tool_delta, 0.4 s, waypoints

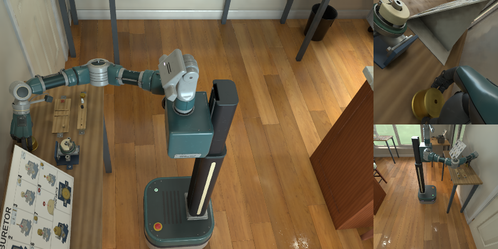R -527 1287 804, -14 99 -5, 21 -2 -98, 50, tips 15 13 124, 24 78 125, 6 77 125, -10 40 58, -21 40 53. Base. Camera 2193, 8 81 59, 100 -9 0

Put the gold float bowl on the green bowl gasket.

R550525424503500522485t500509499i499495499m500495499r500501499l500501499 B500500500
